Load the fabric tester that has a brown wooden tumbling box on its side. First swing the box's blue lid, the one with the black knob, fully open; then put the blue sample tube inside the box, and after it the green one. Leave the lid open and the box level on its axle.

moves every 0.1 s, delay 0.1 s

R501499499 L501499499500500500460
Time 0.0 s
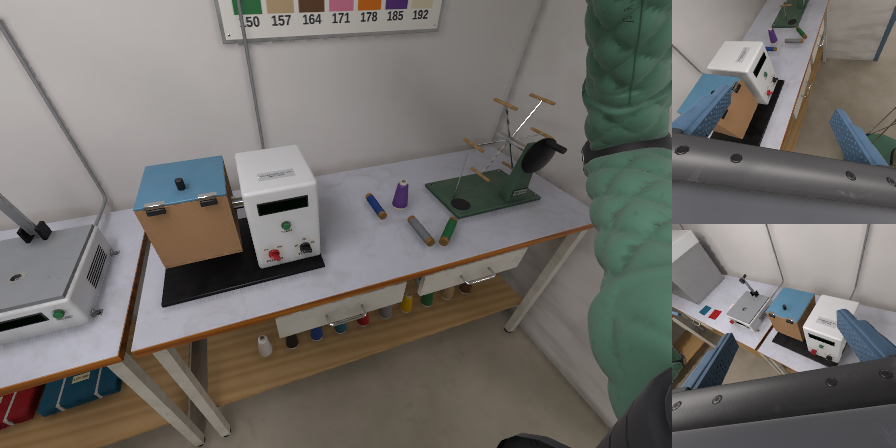C541 R504497358424544548556504583110e624563367 L401541305562549561546541421110e326626234

L501500501500499500460
L501502506499497500460
L501507515497493499460
L501512524496489498465
L502516531495486497500
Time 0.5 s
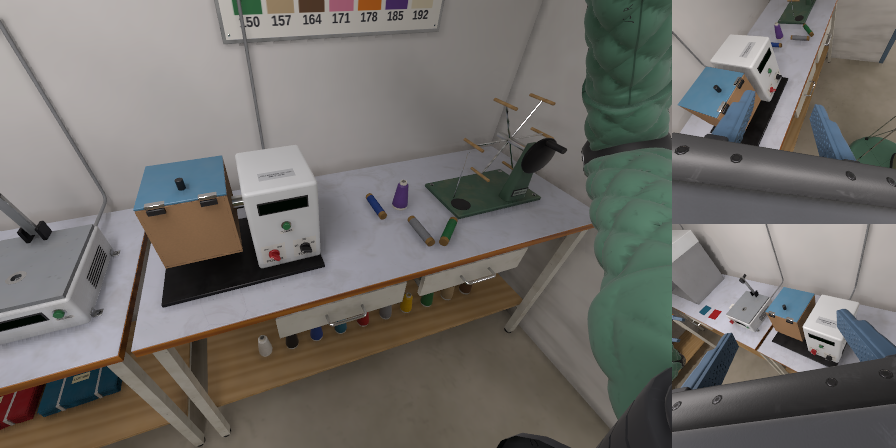C541 R504497359424544548556504583110e624563367 L401544310558550564552538423053e325626233

L502518535494484497500e500498507
L501519536493483497500e501498512
L501519537493483497500e502498515
L501519538493483497500e503498519
L501519537494483497500e506500523
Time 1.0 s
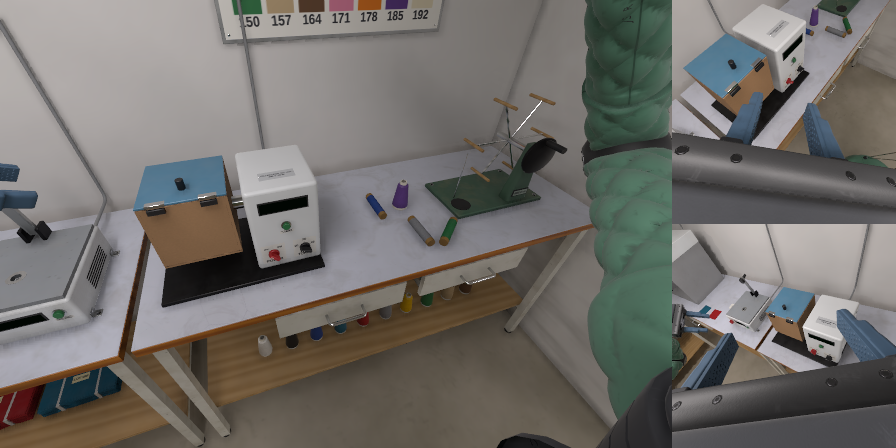C541 R504497359424544548556504583110e624563367 L402555330541556572575525438046e325624237

L500520537494482497500e509501527
L500520537493482497500e511503530
L501520537493483497500e513503532
L501519536494483497500e514504532
L501520536494482497500e516504533
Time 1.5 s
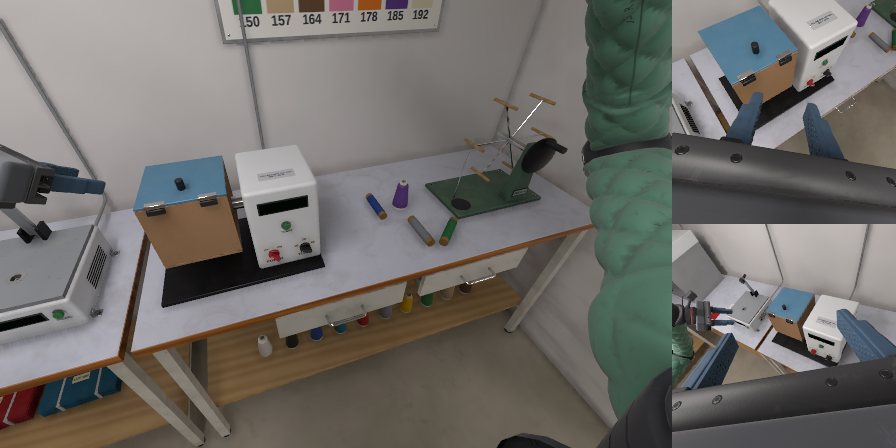C541 R504497358424544548556504583110e624563367 L402567351520564574592513463046e329624250

L501519535493483498500e518504534
R500498497 L501520536493483497500e516500532
L501519535493483497500e505488526
L500520535493483497500e497477523
L499519534494483497500e498477522
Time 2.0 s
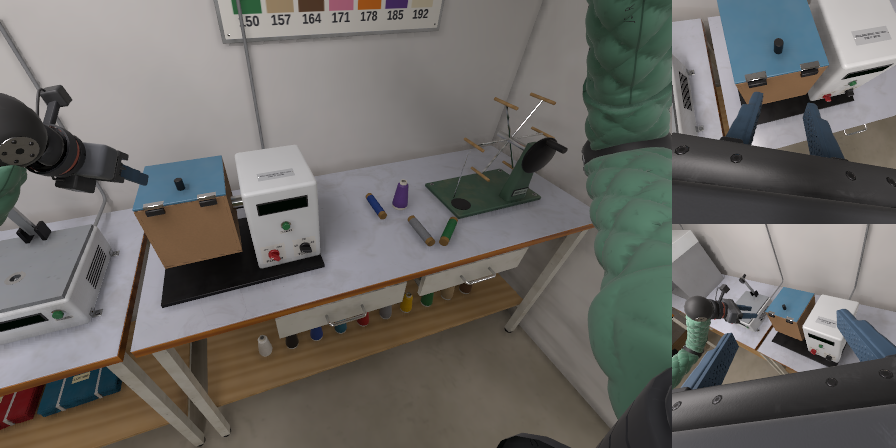C541 R504497358424544548556504583110e624563366 L402579372501573568600505493046e335623266

L500519533494483497500e501478524
L501519534493483497500e502473527
L501518533493484497500e501469527
L500516529495486497500e503476523
L500512522496489498500e506485520
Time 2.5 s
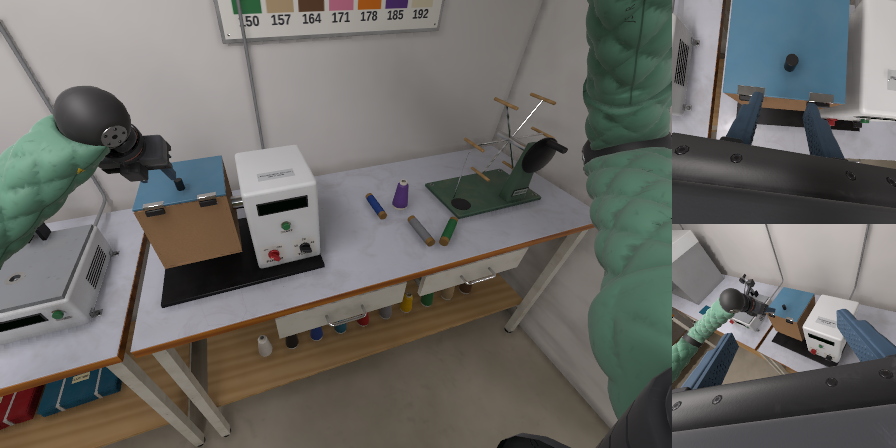C541 R504497358424544548556504583110e624563366 L402589389487581557598501522046e334608279

L500507513497493499500e506491515
L499503505499496499500e503493508
L499499500e502498504
hold
hold
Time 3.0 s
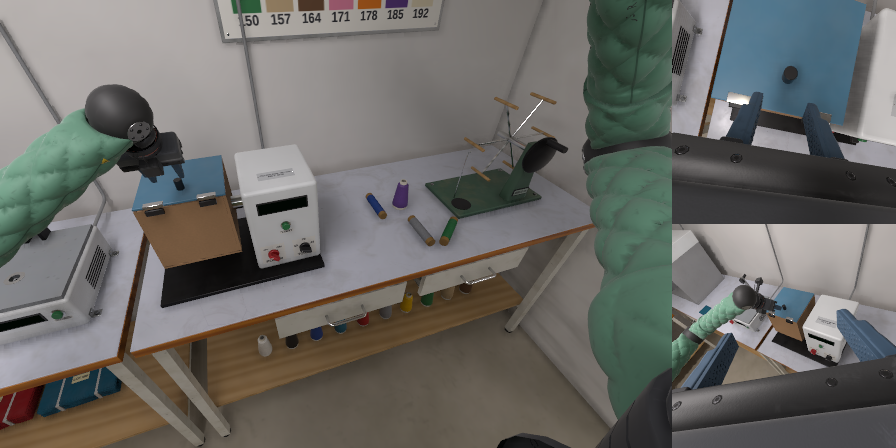C541 R504497357424544548556504583110e623562366 L402593396482584551594500534046e335601285

hold
L500499499
hold
L499498498
hold
hold
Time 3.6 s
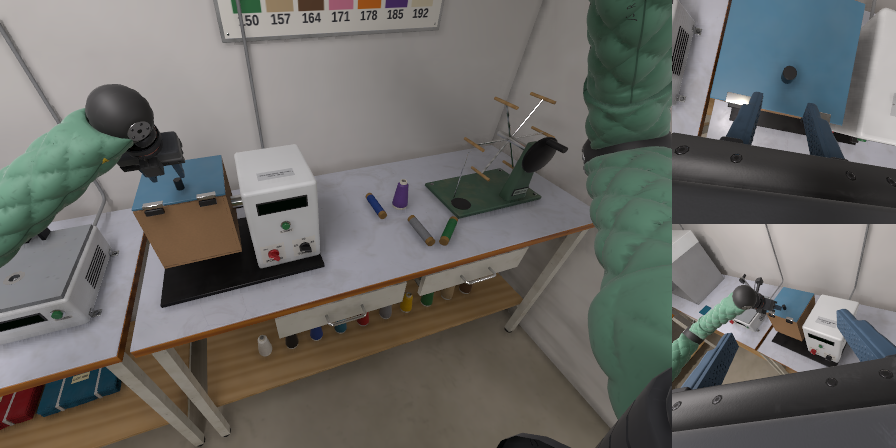C541 R504497358424544548556505583110e623563366 L403593396482584551594500534046e335602285

hold
L499499499
L498503503
L497507509
L495514517
L494520523499501500500
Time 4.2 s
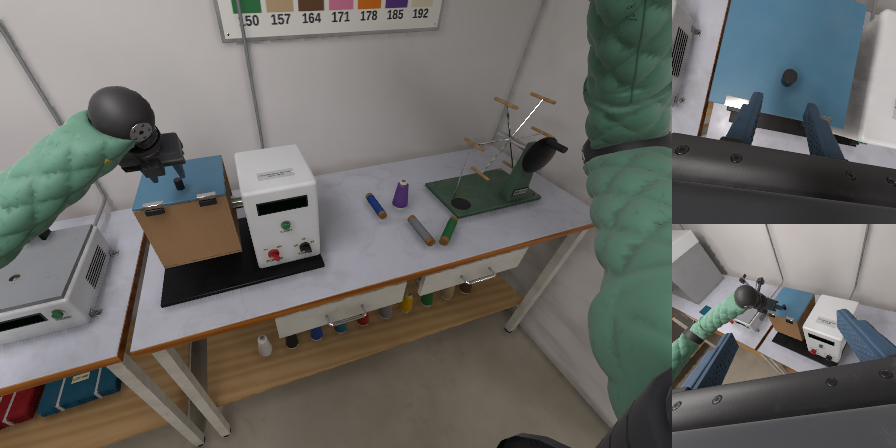C541 R504497358424544548556504583110e623563366 L402595399482584552594500534046e336602285

L494521520
L494518514
L495514509
L497510506
L498506502501500500500
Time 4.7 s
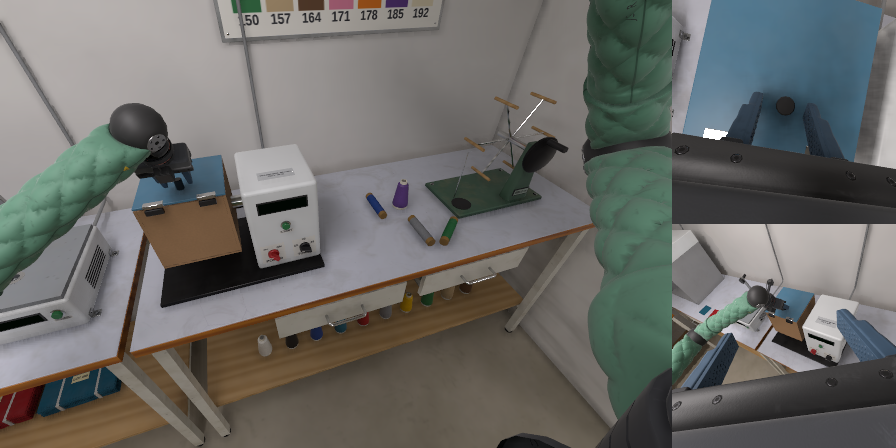C541 R504497358424544548556504583110e623562366 L399606409482584551594500533046e339605286

L499501499
hold
L500498499500500500463
hold
hold
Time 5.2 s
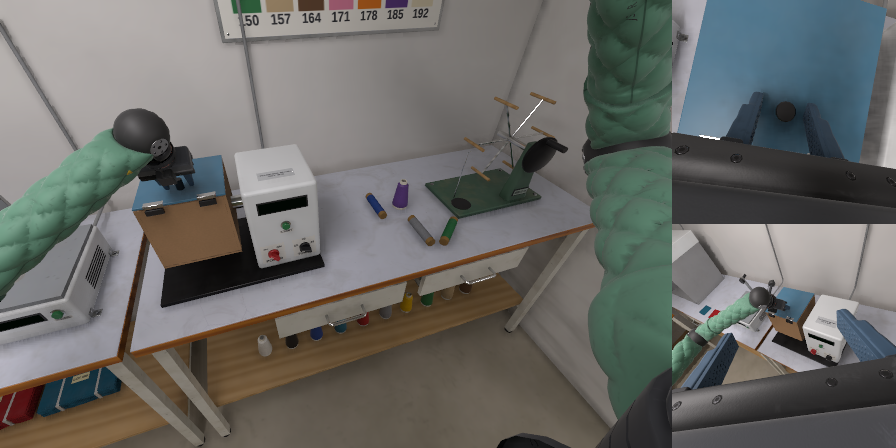C541 R504497358424544548556504583110e623563366 L399607410482584551594500533043e339606287

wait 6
L498498497
hold
hold
hold
L498494498
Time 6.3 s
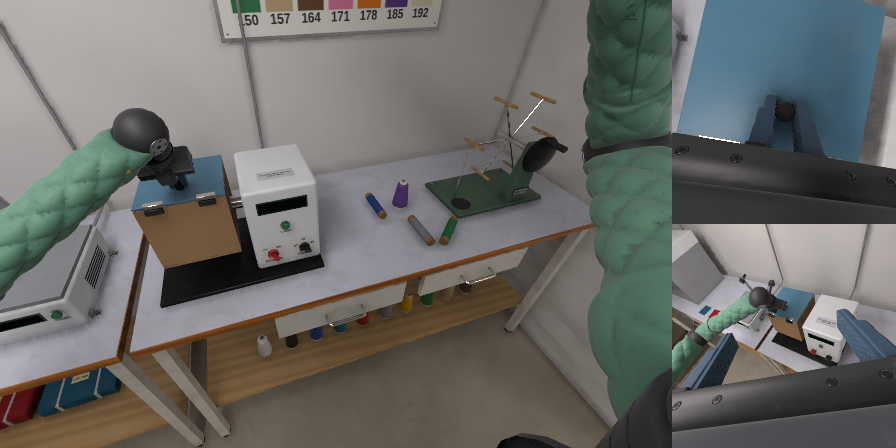C541 R504497357424544548556504583110e623562366 L399607410482584551594500533019e339606286

L498489499
L497478501499500500500
L496467504499499500500
L495458509500499500500
L493458512499499500500
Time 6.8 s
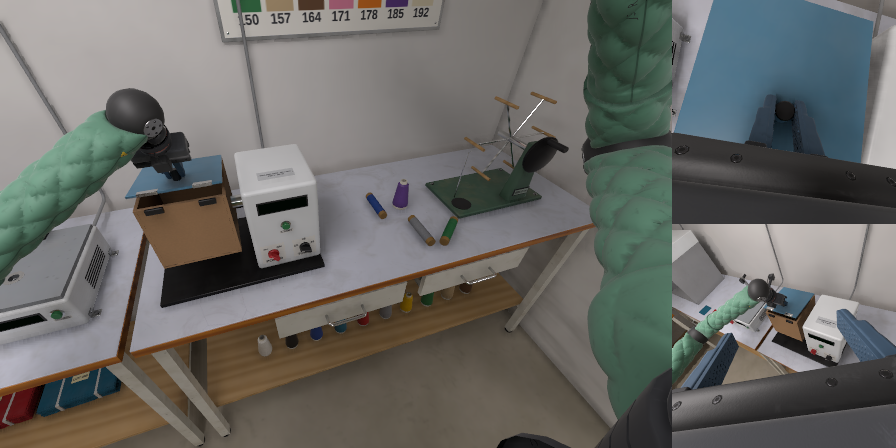C541 R504497357424544548556504583110e623562366 L398599411483586548594500533019e340602289

L491461516498500499500
L491464519499500499500
L490469520499500499500
L490474518499499500500
L492481513
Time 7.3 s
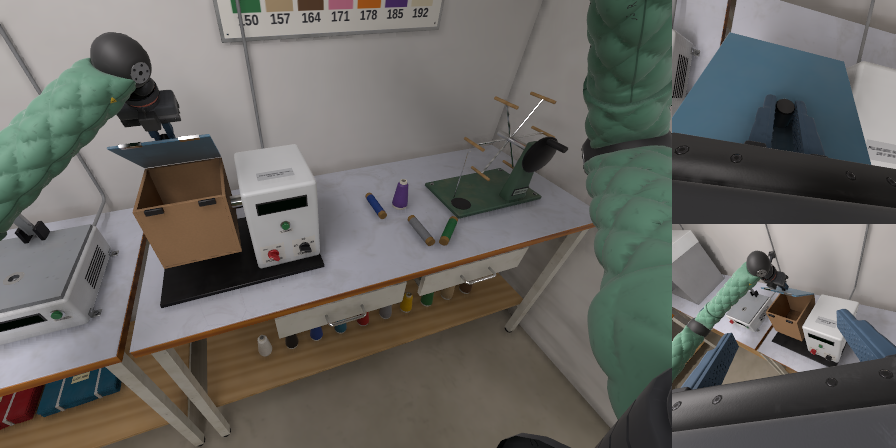C541 R504497357424544548556504583110e623562366 L394582422485589543594500533019e344590300

L494487507501500500515
L496491502
L497494499501499500500
hold
L501498499
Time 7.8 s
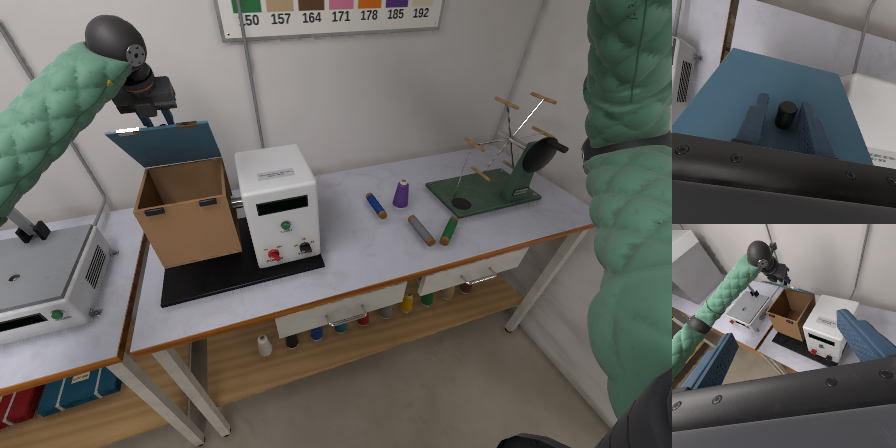C541 R504497357424544548556504583110e623562366 L393578425485589543594500533034e346586303

L502493496501500500500
L503487491502500501500
L504476483504500501500
L506469475505500501500e491485495
L509475466506500502500e484484487
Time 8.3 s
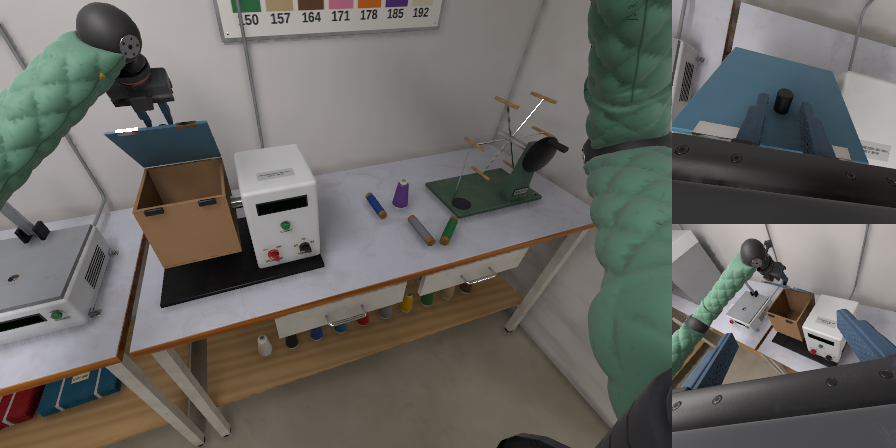C541 R504497357424544548556505583110e623562365 L395571420484587546594500533034e344585302

L511488462506500502500e484496483
L508513473506500502500
L502531493504500502500
L495522514502500501500
L490500527502500500500
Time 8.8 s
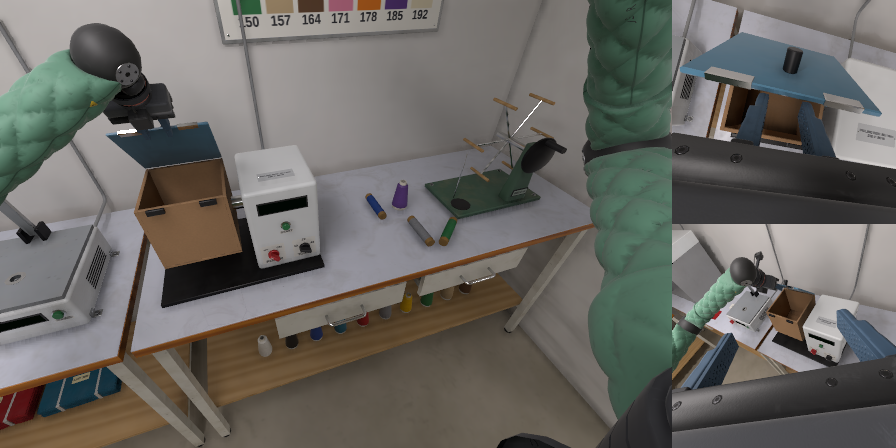C541 R504497358424544548556504583110e624563367 L398575411480581555594501533034e336586294

R500499499 L489486531
L488479532502500501500
L487477533
L487482533502500500500
R498498497 L486486534502500500500
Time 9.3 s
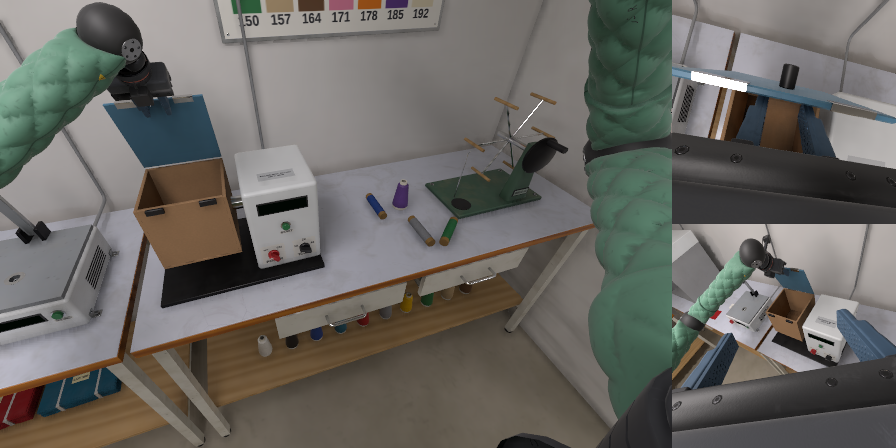C541 R505497357424544548556504583110e624563366 L392568429480580557594500533034e341580301

L485491535502500501500
L488495529502500501500
R499498498 L491497521502500500500
L493498516502500500500
L494499513
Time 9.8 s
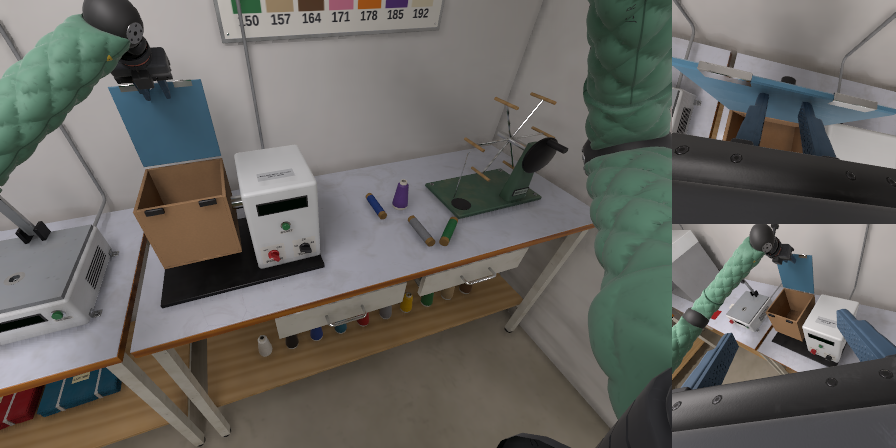C541 R504497357424544548556504583110e623563366 L386565445479578558594500533034e348575308

L495499511
L496499508
L497500504
L498500500501500500500
L499499499
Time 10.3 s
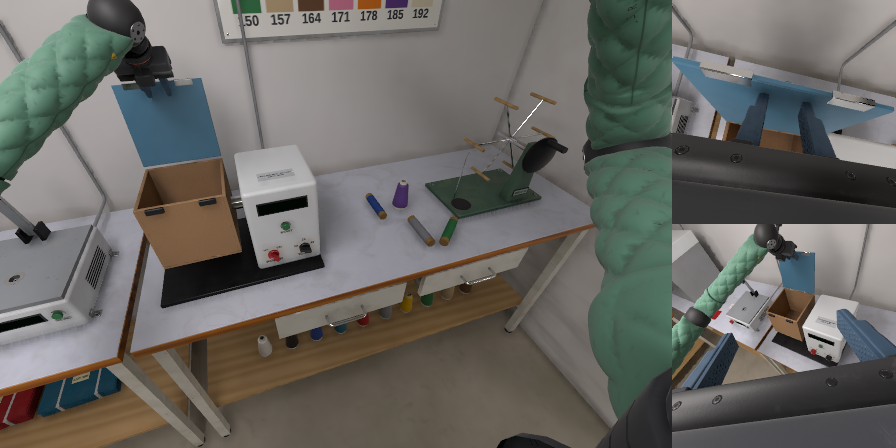C541 R504497357424544548556504583110e623563366 L384565450479578559594500533034e350574311

hold
R499499498500500500460 L499498497
R500504502500501500460 L501498492
R502510506499501499460 L504499484
R504520513499502498460 L506499470
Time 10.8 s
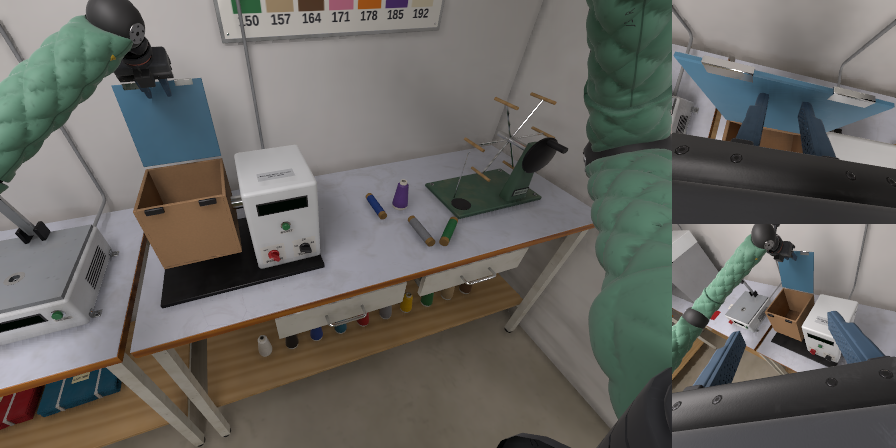C541 R505499358425544549556505583081e624563365 L385565448479578560594500533034e350574310

R505529520498504498477 L506498458500500500540
R506537525497505497500 L498497450499500500540
R507540528497505496500 L488498448497500499540
R508543530497505496500 L476499448496500498540
R507542529498505497500 L470499452496500498523
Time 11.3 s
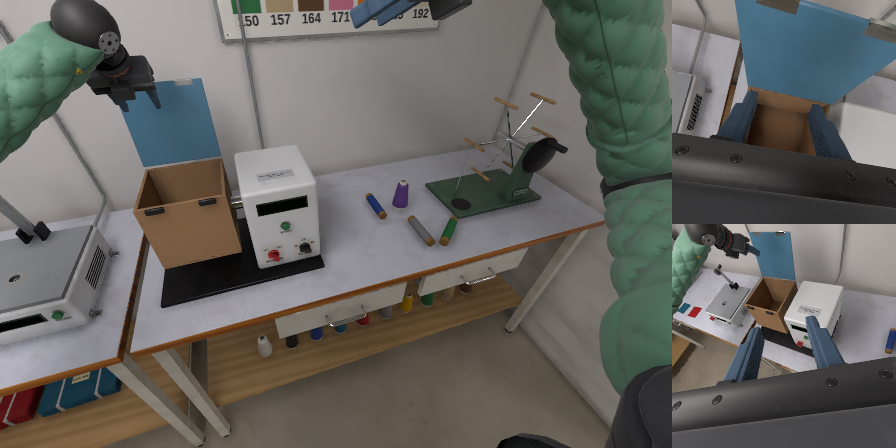C541 R508518373431550552563505578047e634575358 L383565425479579558594500533068e338578297

R508543530498505497500 L467500452496500499500
R508541529497505496500 L467499453497500499500
R509542530497505496500 L467498453497500498500
R509543530497505497500 L466498452496500498500
R508541529497506497500 L467499453496500499500
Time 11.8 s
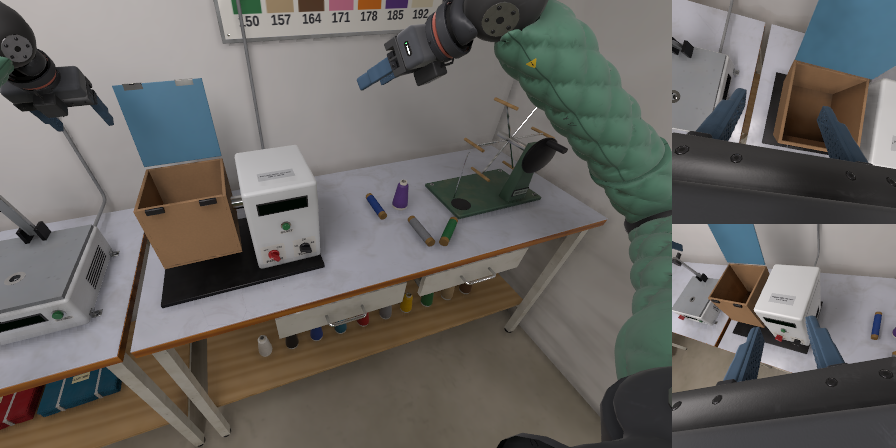C541 R513543390439557555570505572047e644586347 L366565399481582554594500533080e323580275

R508541530497506496500 L467499453496500499500
R508542530497505496500 L469499456496500498500
R509542529498505496500 L473498462497500499500
R509542530498505497500 L480499471497500499500
R509542530497505497500 L489498482
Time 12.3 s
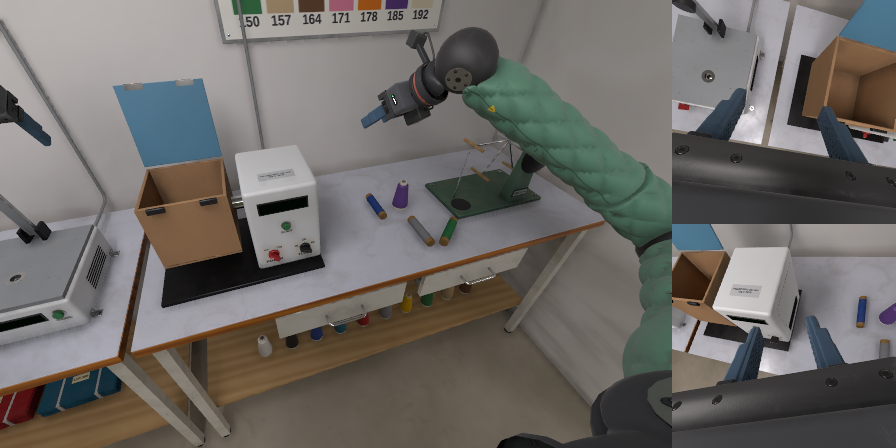C541 R518567408449564557576504564047e649593340 L350565377483586549594500533080e313578252

R510543531497506496500 L495499492
R510542530497506497500
R510543530497505497500
R510541529498505496500 L501498498
R509540528498505496500
